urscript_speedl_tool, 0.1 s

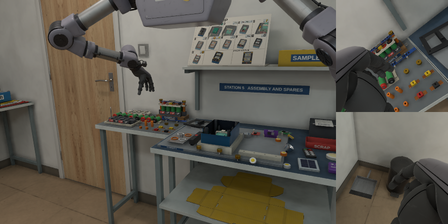R 761 367 817, 15 91 38, 82 10 -57, 53, tips 15 0 124, 25 93 125, 5 43 74, -11 40 66, -27 38 59. L -125 203 1337, 0 100 0, -48 0 -88, 96, tips 15 12 123, 26 -105 124, 5 -106 125, -16 -106 122, -40 -102 103. Base. Camera 451, -1 23 97, 100 3 0

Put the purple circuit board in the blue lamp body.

speedl(in_tool([0.000, 0.000, 0.000, 0.00, 0.00, 0.00]), a=5) # right
rq_move(115) # right
set_thumb([0.000, 0.000, 0.000]) # right
set_index([0.000, 0.000, 0.000]) # right
set_middle([0.000, 0.000, 0.000]) # right
set_ring([0.000, 0.000, 0.000]) # right
set_little([0.000, 0.000, 0.000]) # right
speedl(in_tool([0.000, 0.000, 0.000, 0.00, 0.00, 0.00]), a=5) # left
rq_move(0) # left
set_thumb([0.000, 0.000, 0.000]) # left
set_index([0.000, 0.000, 0.000]) # left
set_middle([0.000, 0.000, 0.000]) # left
set_ring([0.000, 0.000, 0.000]) # left
set_little([0.000, 0.000, 0.000]) # left
set_base([0.100, 0.195, -0.01])
